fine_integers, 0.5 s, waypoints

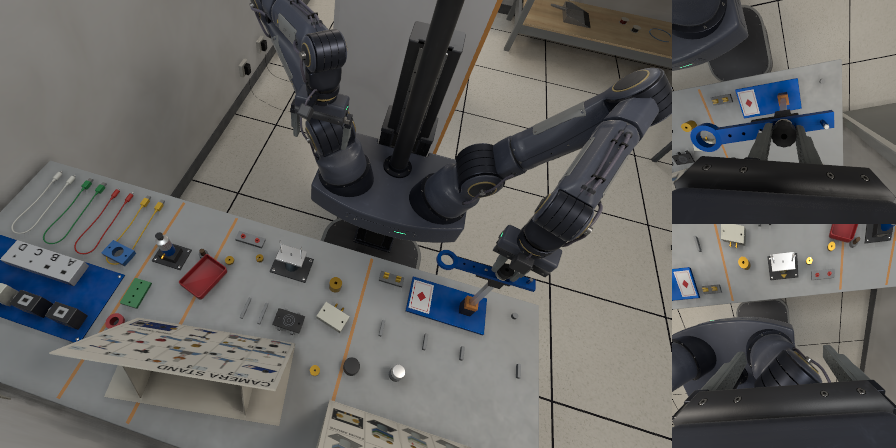R 155 -200 353, 0 0 -100, 0 -100 0, 110. L 317 292 272, 0 2 -100, 26 97 2, 32. Base. Camera 778 -17 1002, -52 -10 -85, -29 95 7
15496,-20036,35331,-31391,-4,-52,11000,31678,29172,27171,-4034,-31093,-306,3215,0,0,0

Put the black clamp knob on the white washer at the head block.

15498,-20046,35354,-31397,-5,-54,11000,31689,29111,27034,-5085,-30948,-156,64,6,-1,-1
